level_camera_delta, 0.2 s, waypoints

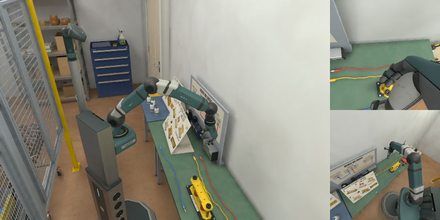R 246 881 1116, -45 82 35, 67 57 -48, 40, tips 15 19 124, 24 75 125, 6 74 125. Base. Camera 1234, 0 52 86, 100 0 0

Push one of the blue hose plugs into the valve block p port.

R500500500500500500501t500500500i500500500m500499500 B500500566
